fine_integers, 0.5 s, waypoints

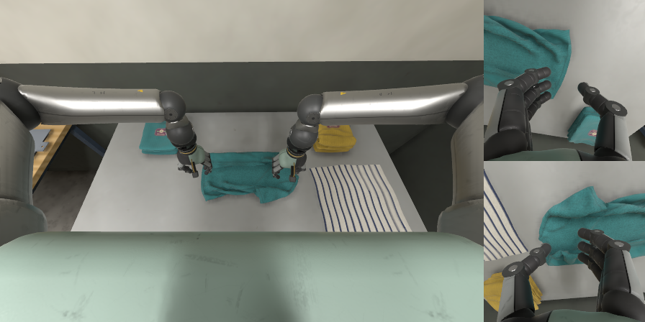R 429 -174 962, 0 -1 -100, 9 100 -1, 43, tips 0 -31 145, 23 30 147, 0 30 146, -23 30 147. L 440 177 963, 0 1 -100, -25 97 1, 43, tips 0 31 145, 23 -30 147, 0 -29 147, -23 -29 147. Base. Head 0 60. Camera 122 0 1584, 49 0 -87, 0 -100 0
42867,-17384,96212,1363,31368,-166,4262,0,-3069,14510,2303,2958,14683,0,2962,14646,-2303,2960,14655,44033,17653,96276,-3957,31131,163,4284,0,3141,14505,2303,-2965,14652,0,-2913,14679,-2303,-2917,14660,0,0,0,8,10499

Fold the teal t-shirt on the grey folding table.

39474,-14066,93003,9925,29570,415,4245,0,-3127,14507,2303,2959,14677,0,2973,14640,-2303,2958,14649,40713,15908,93134,-13108,28317,-290,4286,0,3166,14504,2303,-2990,14653,0,-2889,14679,-2303,-2893,14660,-24,-2,0,17,10473
